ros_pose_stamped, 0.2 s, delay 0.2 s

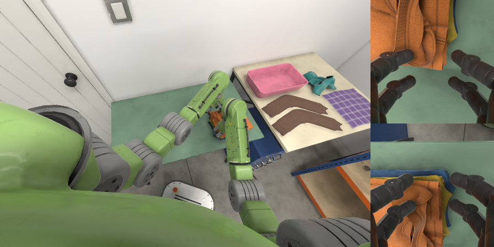R 468 -86 869, 5 -8 -100, -55 83 -9, 41, tips 18 -28 146, 18 28 146, -18 29 147, -18 -29 147. L 605 3 868, 5 -7 -100, -56 82 -9, 42, tips 19 29 147, 18 -29 146, -18 -29 147, -18 29 146. Base. Camera 97 20 1565, 46 15 -87, 30 -95 0
right_pose: {position: {x: 0.4684, y: -0.0864, z: 0.8686}, orientation: {x: -0.288, y: 0.956, z: -0.044, w: 0.014}}
right_gripper: {position: 0.0409}
right_thumb: {thumb_x: 0.0183, thumb_y: -0.0285, thumb_z: 0.1463}
right_index: {index_x: 0.0184, index_y: 0.0284, index_z: 0.1464}
right_middle: {middle_x: -0.0184, middle_y: 0.0290, middle_z: 0.1466}
right_ring: {ring_x: -0.0184, ring_y: -0.0290, ring_z: 0.1466}
left_pose: {position: {x: 0.6055, y: 0.0026, z: 0.8684}, orientation: {x: -0.293, y: 0.955, z: -0.043, w: 0.014}}
left_gripper: {position: 0.0418}
left_thumb: {thumb_x: 0.0186, thumb_y: 0.0290, thumb_z: 0.1465}
left_index: {index_x: 0.0184, index_y: -0.0288, index_z: 0.1463}
left_middle: {middle_x: -0.0184, middle_y: -0.0285, middle_z: 0.1465}
left_ring: {ring_x: -0.0184, ring_y: 0.0289, ring_z: 0.1464}
base: {forward: 0.0000, left: 0.0000, turn_left: 0.000}

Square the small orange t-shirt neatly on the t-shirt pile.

right_pose: {position: {x: 0.4673, y: -0.0840, z: 0.8792}, orientation: {x: -0.289, y: 0.957, z: -0.027, w: 0.009}}
right_gripper: {position: 0.0698}
right_thumb: {thumb_x: 0.0183, thumb_y: -0.0439, thumb_z: 0.1463}
right_index: {index_x: 0.0184, index_y: 0.0445, index_z: 0.1464}
right_middle: {middle_x: -0.0184, middle_y: 0.0440, middle_z: 0.1467}
right_ring: {ring_x: -0.0184, ring_y: -0.0440, ring_z: 0.1466}
left_pose: {position: {x: 0.6039, y: 0.0037, z: 0.8796}, orientation: {x: -0.293, y: 0.956, z: -0.026, w: 0.008}}
left_gripper: {position: 0.0696}
left_thumb: {thumb_x: 0.0186, thumb_y: 0.0443, thumb_z: 0.1465}
left_index: {index_x: 0.0184, index_y: -0.0438, index_z: 0.1463}
left_middle: {middle_x: -0.0184, middle_y: -0.0446, middle_z: 0.1465}
left_ring: {ring_x: -0.0184, ring_y: 0.0440, ring_z: 0.1464}
base: {forward: -0.0001, left: 0.0001, turn_left: 0.000}
